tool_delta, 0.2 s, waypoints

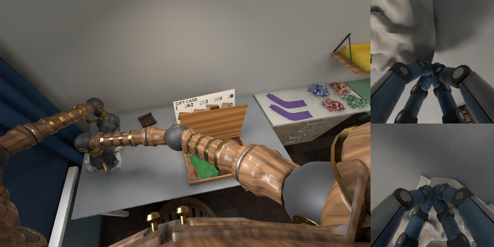R -434 863 290, 0 100 0, -98 1 18, 3, tips 0 -11 182, 12 0 182, 0 12 182, -11 0 182. L -470 864 506, 0 100 0, -75 0 66, 1, tips 0 9 181, 11 1 180, -1 -11 181, -9 -1 183. Base. Camera 936, 0 83 56, 100 0 0

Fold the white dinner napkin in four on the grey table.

R500500500500500500497t500507496i492500496m500492496r507500496 L499500499500500500499t500482489i475499484m501525484r529501483 B500500500
